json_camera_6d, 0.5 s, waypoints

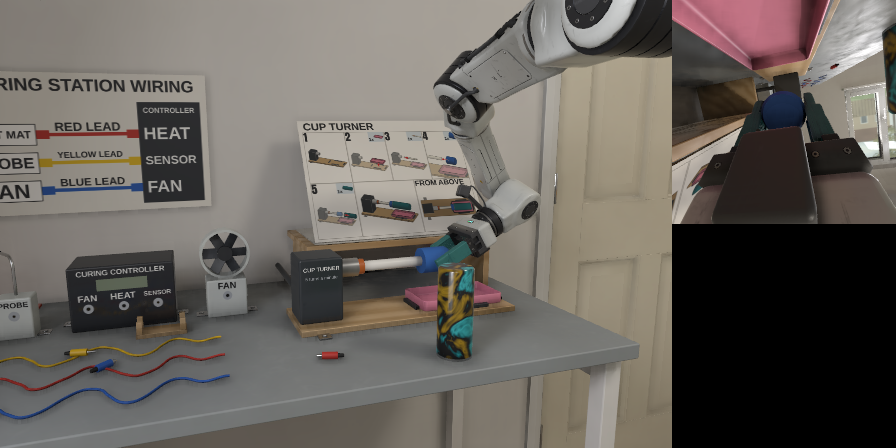R 205 75 1056, -82 55 -16, 29 15 -94, 53. Base. Camera 358, -1 -99 -17
{"arm": {"position": [0.205, 0.075, 1.056], "rotation": [0.492, 0.822, 0.285, 0.289, 0.155, -0.945], "gripper": 0.053}, "base": [0.000, 0.000, 0.000]}

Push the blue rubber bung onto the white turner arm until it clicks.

{"arm": {"position": [0.194, 0.076, 1.052], "rotation": [0.478, 0.826, 0.298, 0.289, 0.172, -0.942], "gripper": 0.043}, "base": [0.000, 0.000, 0.000]}
